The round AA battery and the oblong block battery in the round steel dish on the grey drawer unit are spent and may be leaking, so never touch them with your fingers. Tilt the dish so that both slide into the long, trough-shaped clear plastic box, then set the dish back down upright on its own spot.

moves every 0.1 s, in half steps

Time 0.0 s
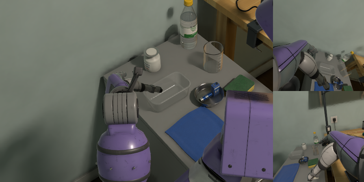C548 R614722473424565498474473593096t515488623i521606624m504606625r487607622e671746397 L484704445555560558579485440096t515512623i521394624m504394625r487393622e481732356

hold
Lt500501499i500498499
Lt500508497i500491496m500495498r500498499
Lt499515492i500485492m500486492r500491495
Lt501520487i500479486m500484489r500485490
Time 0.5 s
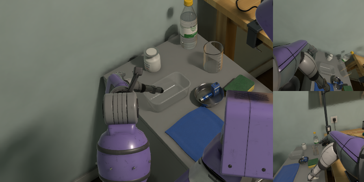C548 R614722473424564498474473593096t515488623i521606624m504606625r487607622e671746397 L484704445555560558579485440096t515519620i521389622m504388623r487390620e481732356

Lt501517487i500482485m500485488r500483488
Lt499510490i500489489
Lt499506494m500492493r500492494
Li500498498m500495496r500494495
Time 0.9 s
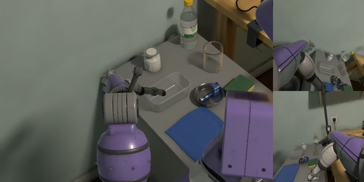C548 R614722473424564498474473593096t515488623i521606624m504606625r487607622e671746397 L484704445555560558579485440096t515536607i521371608m504373610r487373608e481732356

Lt500499501i500501501m500499500r500498498
L503506507501502502500t500494506i500507506m500507507r500506504
L507514517499504503500t500488510i500512510m500511510r500510508
L514526533499508507500t500494505i500502501m500501500r500506505
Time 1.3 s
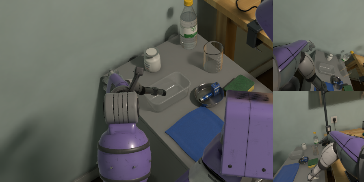C548 R614722473424565498474473593096t515488623i521606624m504606625r487607622e671746397 L484706446555561557578486439096t515531612i521377613m504376615r487376610e481732356

L522536549500512511500t500489506i500506503m500503500r500505504
L530546563499514513500t500501499i500503502m500503502
L538554577496516517500t500501499i500503503m500504504
L543556586496518521500t500502499i500502502m500503503r500501501
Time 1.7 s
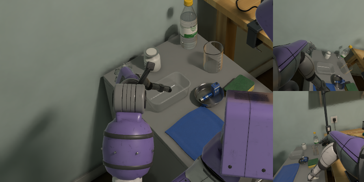C548 R614722473424565498474473593096t515488623i521606624m504606625r487607622e671746397 L489714457555566551573491433096t515525616i521381616m504379616r487381614e479731361

L547554584495516524500t500498501i500501501
L552554585493516525500t500493503i500506502m500504501
L555552583491516525500t500499501i500501500m500501500
L560552584488514529500i500499500
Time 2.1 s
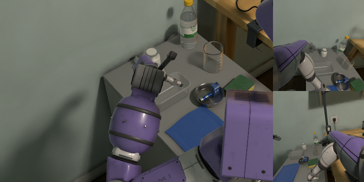C548 R614722473424565498474473593096t515488623i521606624m504606625r487607622e671746397 L500727476548579539564499423096t515522617i521385618m504383618r487381614e471724375

L563550580487514531500
L555542566488512529500m500499500
L540530546492508523500
L532522537492506518500
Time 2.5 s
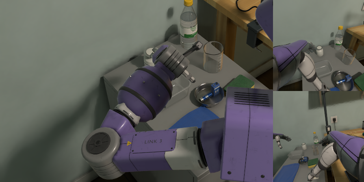C548 R614722473424565498474473593096t515488623i521606624m504606625r487607622e671746397 L511737490534590527556504417096t515524616i521382617m504382618r487381614e464704395

L527520534492506518500
L526524533490504519500e532316599
L535532533487506522500e563344613
L549540536485508526500
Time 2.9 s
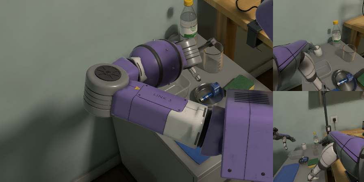C548 R614722473424565498474473593096t515488623i521606624m504606625r487607622e671746397 L517743496521596519552505415096t515524616i521382617m504382618r487381614e470670416

L552542537483508528500
L550546532482508531500
L547546526480510532500
L546544522480508532500e594502578
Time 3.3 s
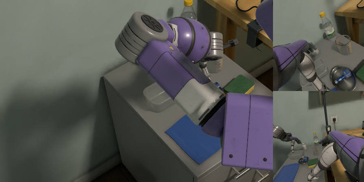C548 R614722473424565498474473593096t515488623i521606624m504606625r487607622e671746397 L526752503501600505546504411096t515524616i521382617m504382618r487381614e491660439

L546544518481508534500e581526567
L544542512481508534500e571546558
L542540507483508533500e565552549
Re499496498 L540538503485506532500e562554542
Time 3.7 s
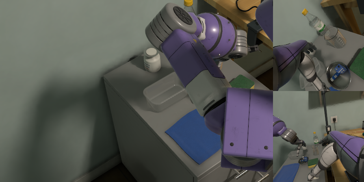C548 R614722473424565498474473593096t515488623i521606624m504606625r487607622e671746397 L535761505477597492540502408096t515524616i521382617m504382618r487381614e507667452

L537536500486506529500e550562532
L530530499487506527500e528576521
L521520498491504521500e511574511
L512512497494502513500e504556505
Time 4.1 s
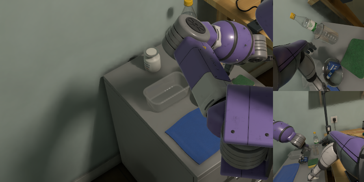C548 R614722473424565498474473593096t515488623i521606624m504606625r487607622e671746397 L540767505458589484537500407096t515524616i521382617m504382618r487381614e515682457

L506506498e501530502
hold
hold
L501498502500500500500
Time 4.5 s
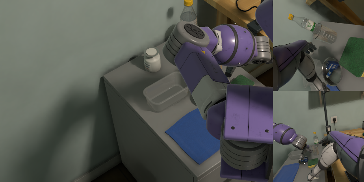C548 R614722473424565498474473593096t515488623i521606624m504606625r487607622e671746397 L541768504456588483536500407096t515524616i521382617m504382618r487381614e515686457

hold
R500498500 L500498500
Re503508507 Le494504500
Re506514515 Le492510501
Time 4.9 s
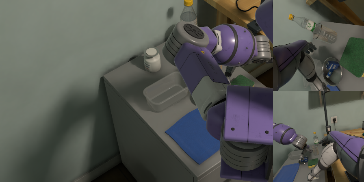C548 R614722473424564498474473593096t515488623i521606624m504606625r487607622e672747398 L541768504456588483536500407096t515524616i521382617m504382618r487381614e514686457

Re506518519 Le490512502
Re506518521 Le488512503
Re508522525 L500498500e488516503
R500498500e509524529 Le486518503
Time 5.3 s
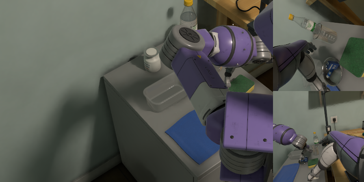C548 R614722473424565498474473593096t515488623i521606624m504606625r487607622e673751402 L541768504456588483536500407096t515524616i521382617m504382618r487381614e512689458

Re509524533 L500498500e486520503
Re510526535 Le486520503
R500498500e509526537 Le486524503
Re509524537 Le486524503
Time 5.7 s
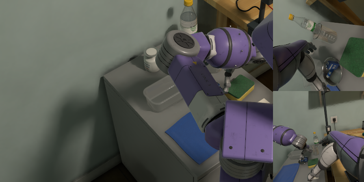C548 R614721473424565498474473593096t515488623i521606624m504606625r487607622e675757409 L541767504456588483536500407096t515524616i521382617m504382618r487381614e509694458

Re509522537 Le488524503
R500500500e511522537 Le488524503
Re509520537 L500502500e488526503
Re507518534 Le491524504
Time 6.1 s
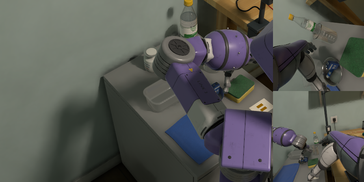C548 R614721473424565498474473593096t515488623i521606624m504606625r487607622e677761417 L541768505456588483536500407096t515524616i521382617m504382618r487381614e506699459

R500500500e505514528 Le493520503
Re505512524 Le494518502
Re504510520 L500502500e496514502
R500502500 Le496512502
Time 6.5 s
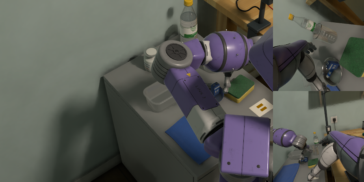C548 R614721473424564498474473593096t515488623i521606624m504606625r487607622e678764422 L541768504456588483536500407096t515524616i521382617m504382618r487381614e505703459

L500502500
hold
hold
hold
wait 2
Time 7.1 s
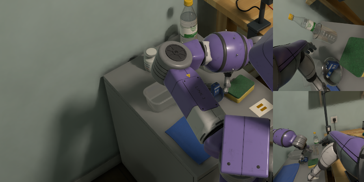C548 R614722473424564498474473593096t515488623i521606624m504606625r487607622e678764423 L541768504456588483536500407096t515524616i521382617m504382618r487381614e505704459

L497508497
L494518491
L488532487
L484544487500502500500
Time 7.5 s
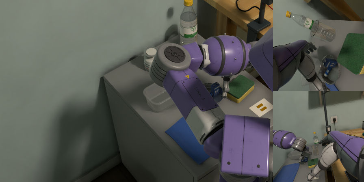C548 R614722473424564498474473593096t515488623i521606624m504606625r487607622e678764423 L539772503456588483536500407096t515524616i521382617m504382618r487381614e504705459

L483554490
L487552494
L490546497
L493532499
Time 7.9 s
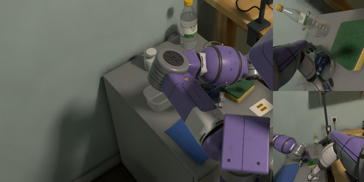C548 R614722473424564498474473593096t515488623i521606624m504606625r487607622e678764423 L537783501456588483535500407096t515524616i521382617m504382618r487381614e502709459

L496520500
L498512501
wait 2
L500500500
hold
Lt502501500i501505503m500504504
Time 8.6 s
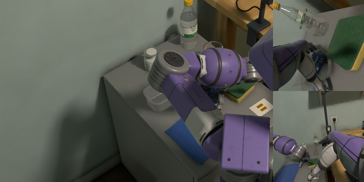C548 R614722473424564498474473593096t515488623i521606624m504606625r487607622e678764423 L536785501456588483535500406096t515524616i521382617m504382618r487381614e502711460

Lt504495504i501512504m500510503
Lt505486507i501512505m500512503
Lt501488505i500512504m500513502
Lt499488504i499512503m500511502
